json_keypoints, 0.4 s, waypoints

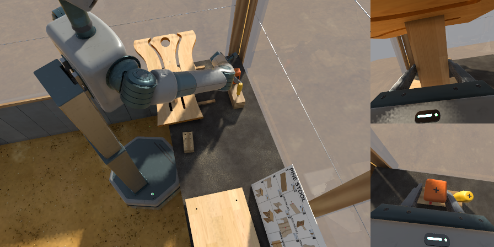R 768 -153 841, 50 -29 -82, -51 -86 -1, 66. L 419 81 883, 87 -49 1, -49 -87 -1, 100. Base. Camera -110 -730 2099, 29 39 -88, 75 -66 -5
{"right": {"points": [708.7, -118.2, 939.1, 790.3, -116.0, 841.2, 746.3, -189.7, 840.5]}, "left": {"points": [314.3, 140.0, 881.9, 389.0, 28.6, 882.2, 448.3, 132.8, 883.7]}, "base": [0.0, 0.0, 0.000]}

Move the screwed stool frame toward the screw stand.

{"right": {"points": [705.9, -117.5, 946.0, 787.3, -115.1, 847.9, 743.2, -188.8, 847.2]}, "left": {"points": [314.5, 140.3, 882.3, 391.7, 33.4, 881.7, 445.8, 128.6, 886.7]}, "base": [-0.1, 0.0, 0.000]}
